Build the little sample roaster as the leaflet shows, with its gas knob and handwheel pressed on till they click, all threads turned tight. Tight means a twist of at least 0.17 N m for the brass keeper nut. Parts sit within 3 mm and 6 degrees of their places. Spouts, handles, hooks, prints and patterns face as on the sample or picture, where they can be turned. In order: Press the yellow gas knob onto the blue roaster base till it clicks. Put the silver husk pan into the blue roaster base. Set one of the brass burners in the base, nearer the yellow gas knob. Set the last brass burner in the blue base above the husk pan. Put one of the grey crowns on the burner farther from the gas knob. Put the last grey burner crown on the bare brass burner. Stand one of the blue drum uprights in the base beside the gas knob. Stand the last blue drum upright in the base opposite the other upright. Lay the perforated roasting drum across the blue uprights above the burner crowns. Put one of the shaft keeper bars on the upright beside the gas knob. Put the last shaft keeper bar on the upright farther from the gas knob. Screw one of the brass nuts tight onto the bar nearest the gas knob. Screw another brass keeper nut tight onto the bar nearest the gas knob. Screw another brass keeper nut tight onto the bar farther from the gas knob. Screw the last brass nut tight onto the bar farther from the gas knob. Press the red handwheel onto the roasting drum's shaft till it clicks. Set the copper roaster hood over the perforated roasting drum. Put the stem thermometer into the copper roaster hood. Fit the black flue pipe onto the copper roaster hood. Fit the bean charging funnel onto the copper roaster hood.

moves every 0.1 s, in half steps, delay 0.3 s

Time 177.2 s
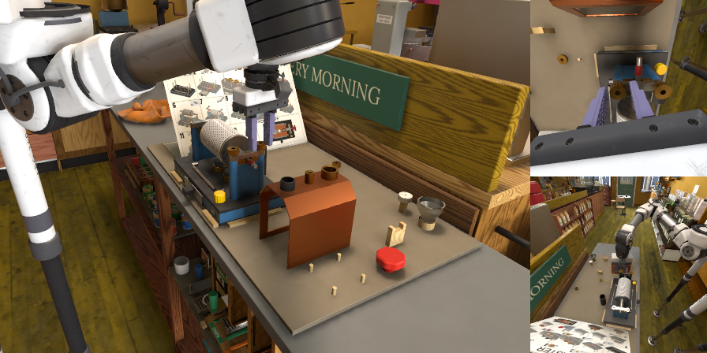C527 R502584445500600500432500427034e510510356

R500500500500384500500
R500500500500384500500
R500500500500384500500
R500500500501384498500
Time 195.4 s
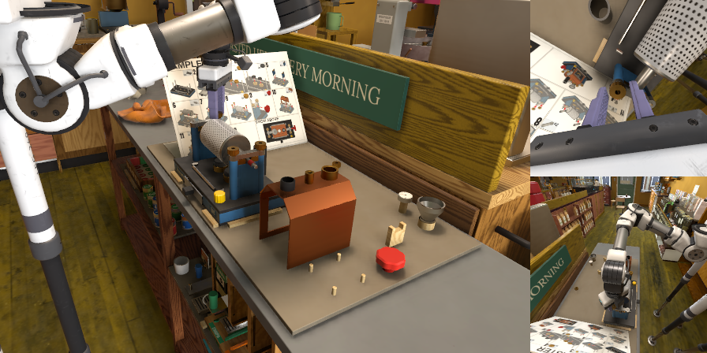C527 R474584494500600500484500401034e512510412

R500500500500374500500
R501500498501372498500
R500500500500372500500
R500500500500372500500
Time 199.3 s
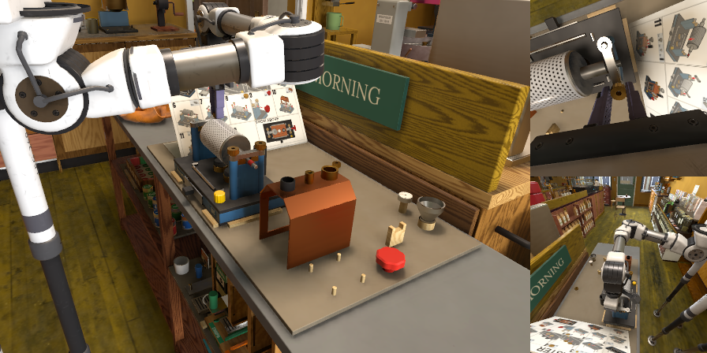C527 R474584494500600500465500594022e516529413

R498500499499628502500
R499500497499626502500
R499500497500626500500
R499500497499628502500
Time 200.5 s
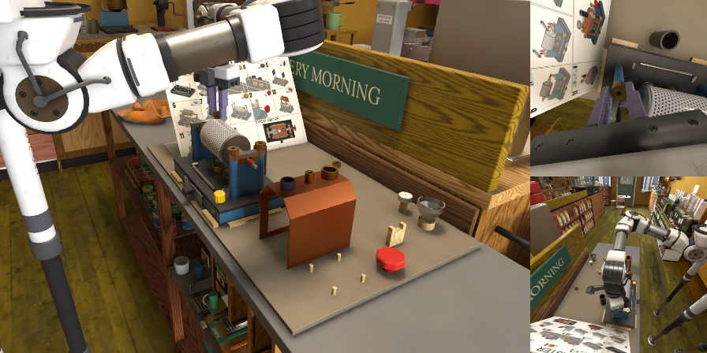C527 R474584494500600501575500434022e514517412

R496500499500626504500e492476499
R496500499501628503500
R496500500499620502512
R496500500499578502500
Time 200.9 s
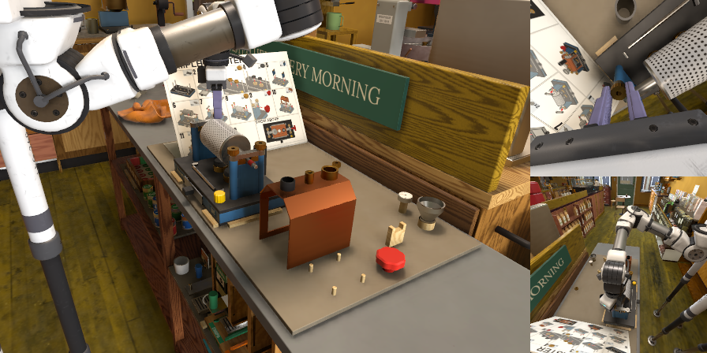C527 R474584494500600500498500400022e512511412

R496500500500534500500
hold
hold
hold
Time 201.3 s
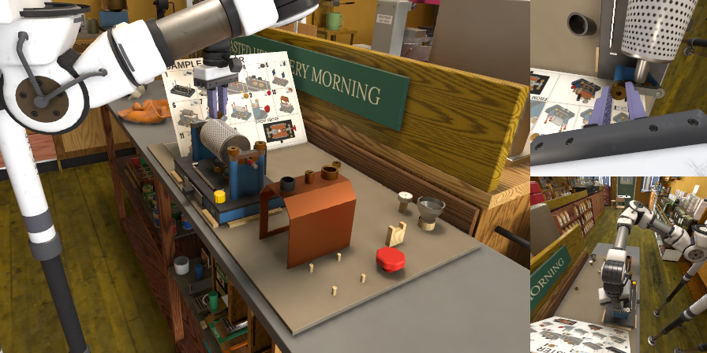C527 R474584493500600500436500423028e510506412

R500500500500490500500
R500500500500450500500
R500500500500406500500e514532497
R500500500500380500500
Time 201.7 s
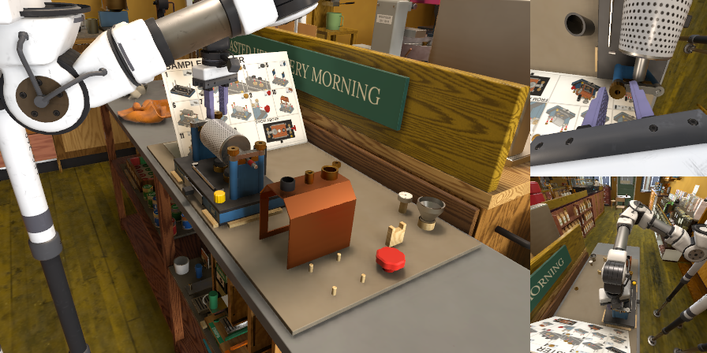C527 R474584494500600500435500424034e510506413

R502500501500374500500
R500500500500372500500
R500500500500372500500
R500500500500372500500
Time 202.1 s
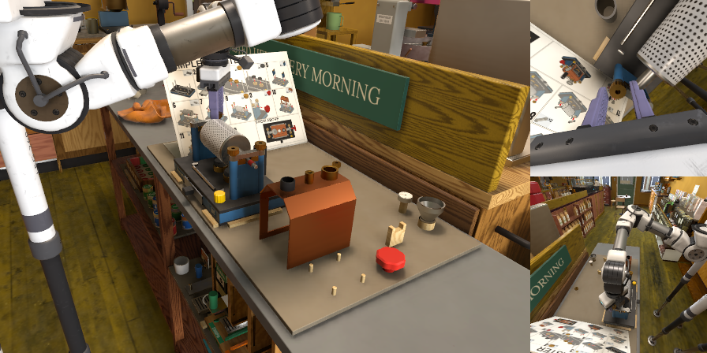C527 R474584494500600500493500400034e512511412

R500500500501374498500
R500500500501374498500
R500500500500372500500
R500500500500372500500
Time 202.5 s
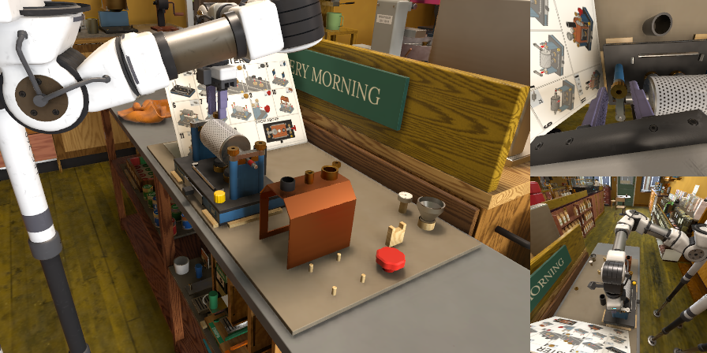C527 R474584494500600500573500431034e514516412

R500502500500372500500
R500500500500372500500
R500500500500374500500
R500500500502374501500
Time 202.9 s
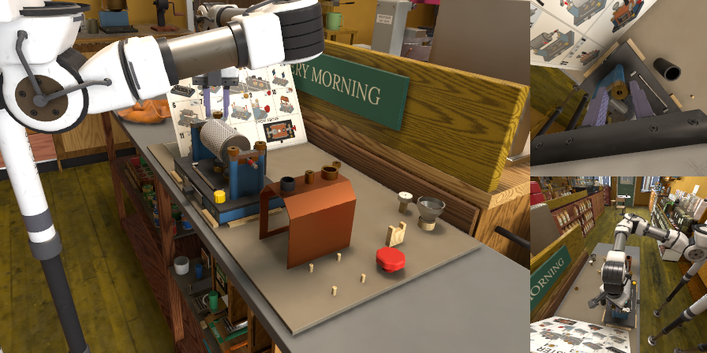C527 R474584494500600500599500512034e515520413

R500500500500372500500e504528500
R500500500500372500500
R500500500501372498500
R500500500500374500500
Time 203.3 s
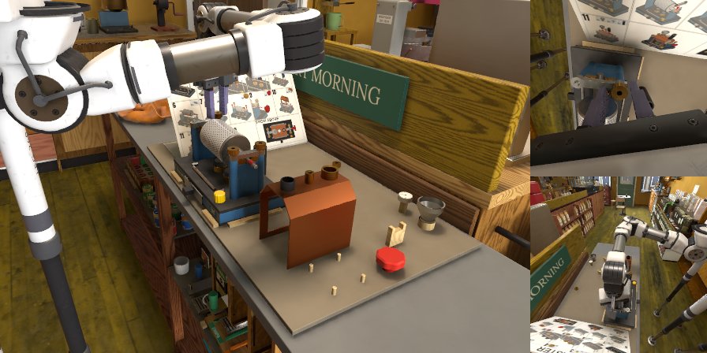C527 R474584494500600500555500584034e515524413

R500500500500374500500
R500500500500372500500
R500502500500372500500
R500500500501372498500
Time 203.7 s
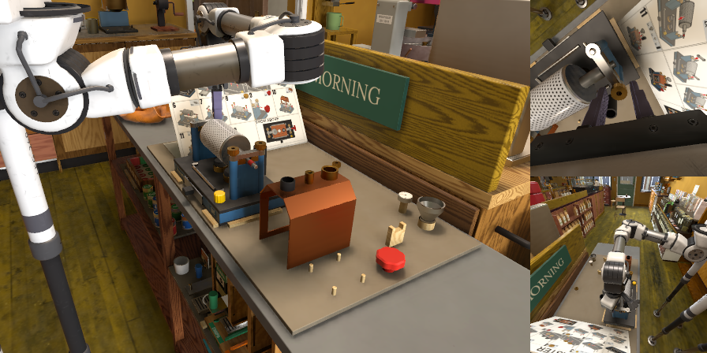C527 R474584494500600500470500596034e516528413

R500500500501374498500
R500500500500374500500
R500500500500382500485
R500500500500420500500
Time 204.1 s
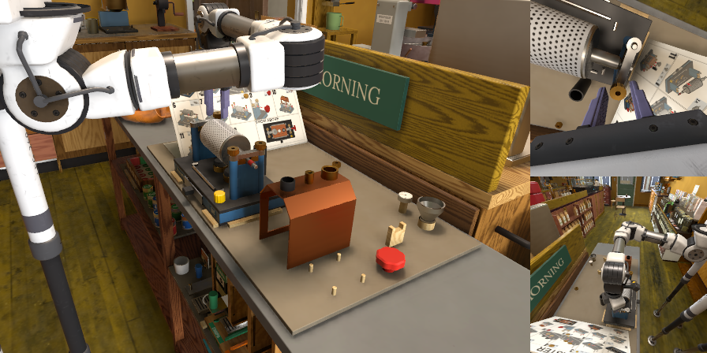C527 R474584494500600500407500538034e516531413

hold
R500500500500494500500
hold
hold
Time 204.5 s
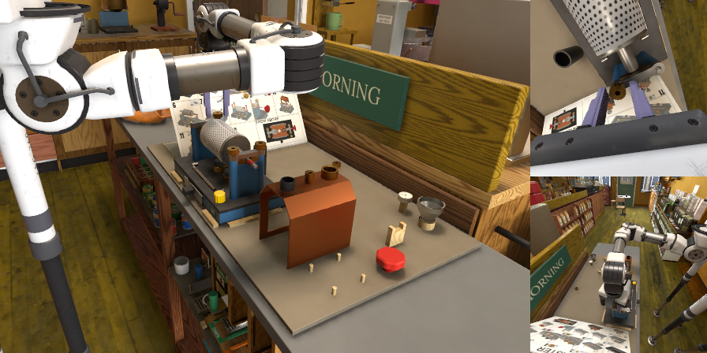C527 R474584494500600500404500472030e516532413

R498500499500500500495
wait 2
R498500499500546500500
R498500499500592500500
R498500499499618502500e501498498
R498500499499618502500
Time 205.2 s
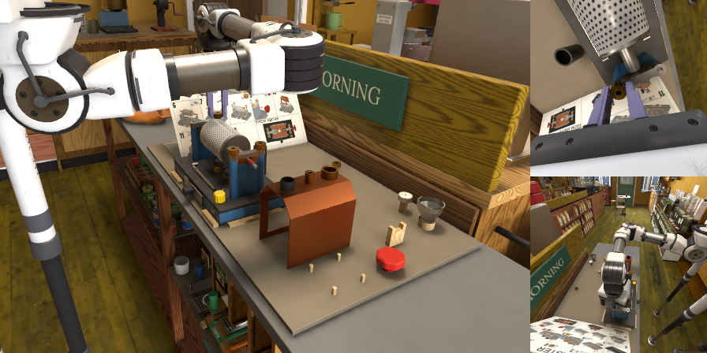C527 R474584494500600500404500472023e516532413

R498500499499618502500
R498500499500618500500
R498500499500618500500
R498500499500618500500
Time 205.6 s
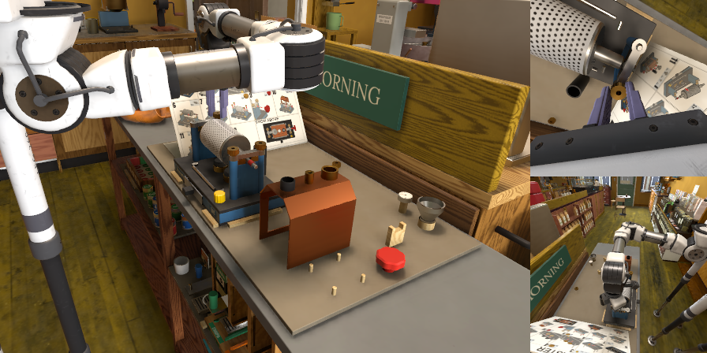C527 R474584494500600500413500549023e516531413

R500500500499618502500
R500500500499618502500
R500500500500618500500e498490499
R500500500500618500500
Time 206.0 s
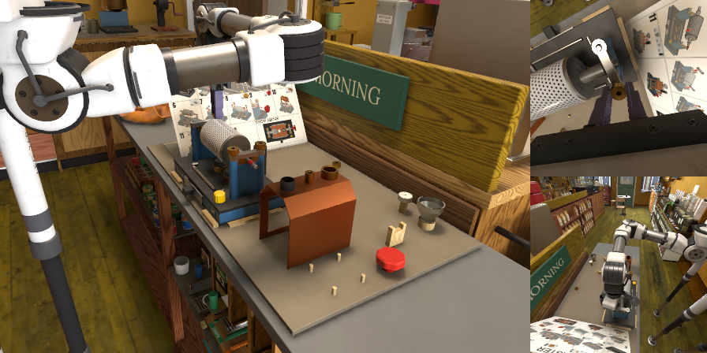C527 R474584494500600500475500597022e516528413

R498500499500618500500
R499500497500618500500
R499500497500618500500
R499500497500618500500
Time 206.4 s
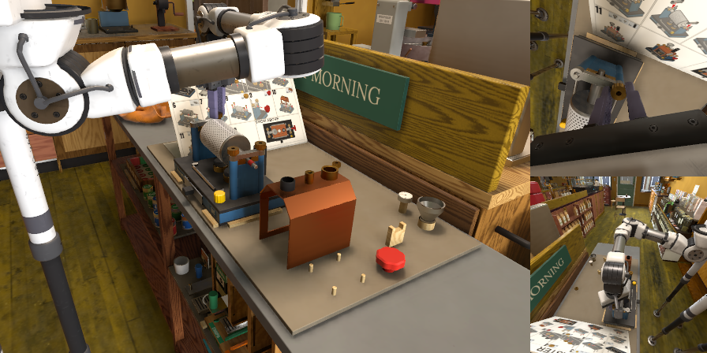C527 R474584494500600500554500584022e515526413

R499500497499618502500e499486497
R499500497499618502500
R497500497499618502500
R497500497499618502500
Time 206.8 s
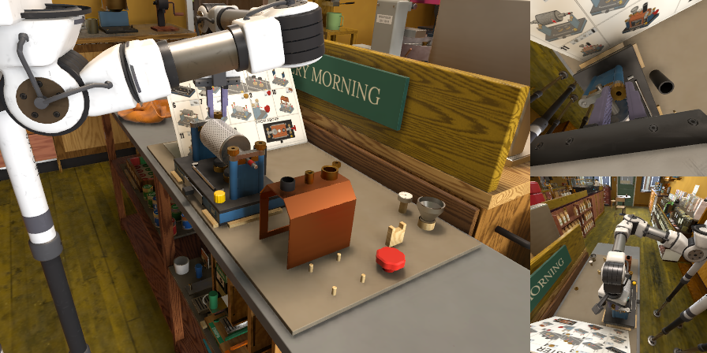C527 R474584494500600500598500519022e515522413

R497500497499618502500e496484499
R497500497499618502500
R496500499499618502500
R496500499499618502500
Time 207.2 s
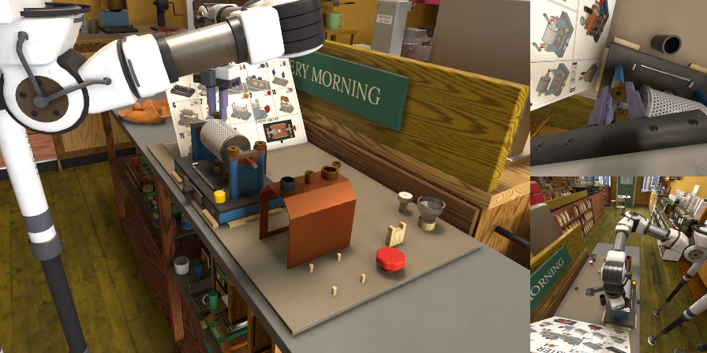C527 R474584494500600500587500450022e514518412

R496500499499618502500
R496500499499618502500
R496500500501618503500
R496500500501610503500e494480500
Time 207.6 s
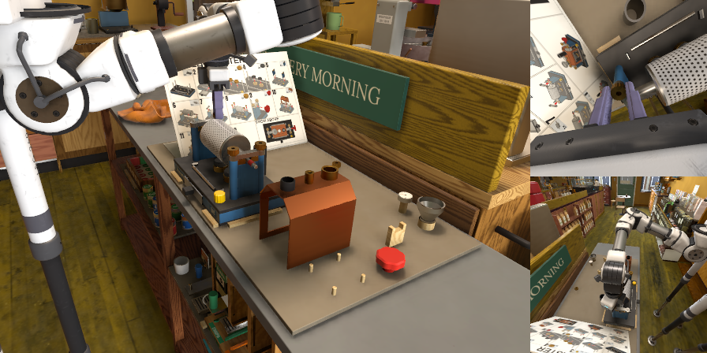C527 R474584494501600500513500401022e513514412

R496500500501572503500
hold
hold
R496500500500500500500
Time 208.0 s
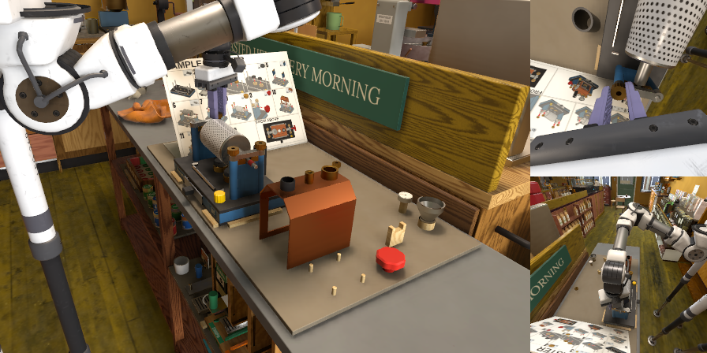C527 R474584493500600500440500420022e511508412

hold
hold
hold
R500500500500500500500
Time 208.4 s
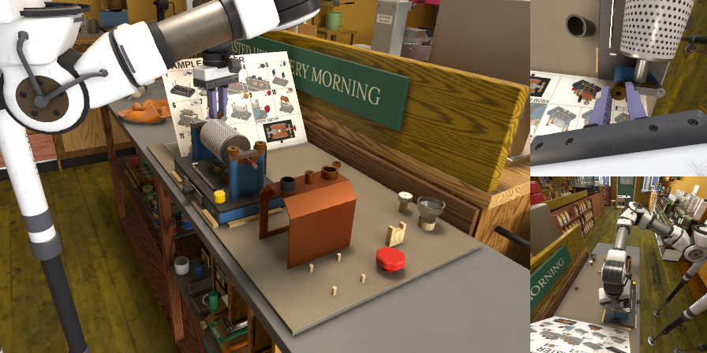C527 R474584493500600500435500424022e511507412

hold
hold
hold
R500500500500500500500
hold
hold
hold
R500500500500500500512
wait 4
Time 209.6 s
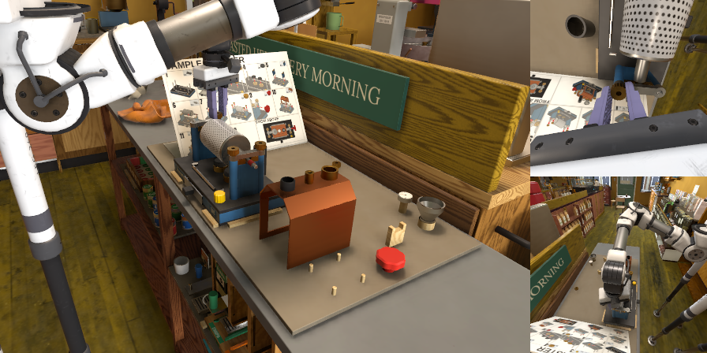C527 R474584493500600500434500425022e511507412

hold
R500500500500488500500
R497500501500444500500
R496500500500402500500
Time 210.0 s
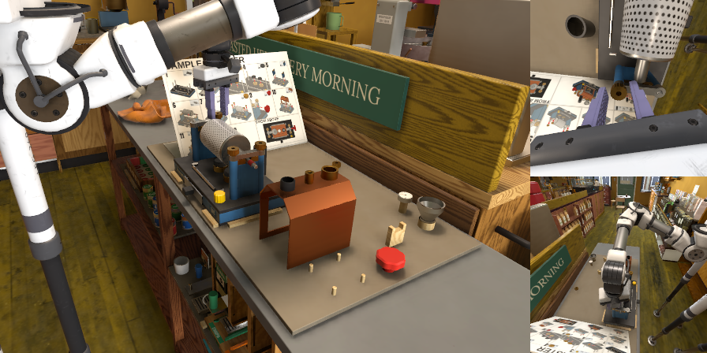C527 R474584493500600500434500425034e511507412

R496500500500380500500
R500500500500376500500
R500500500500374500500
R500500500500374500500
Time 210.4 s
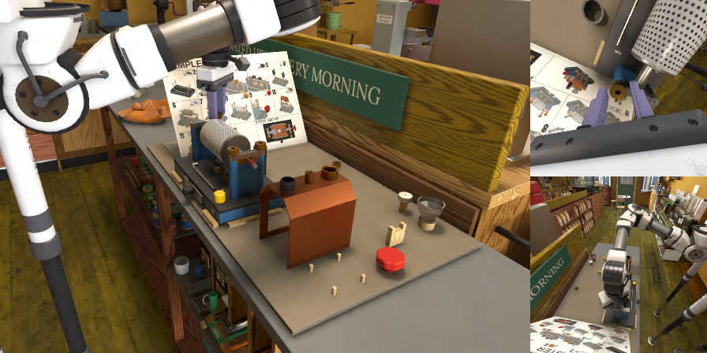C527 R474584494500600500463500407034e512510412

R500500500500374500500
R500500500500376500500
R500502500500376500500
R500500500500374500500
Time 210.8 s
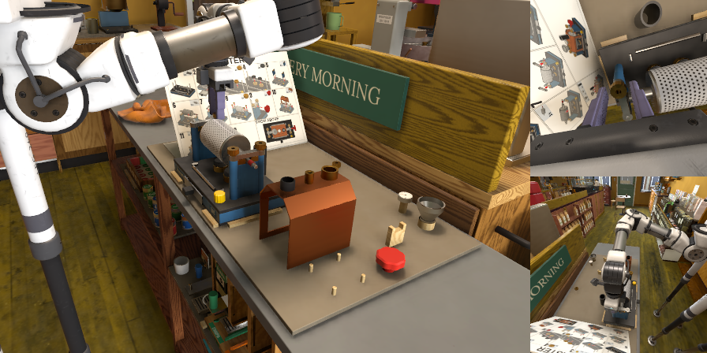C527 R474584494500600500556500417034e514515412

R500500500501374498500
R500500500501374498500
R500500500500376500500
R500500500500386500485e504524500
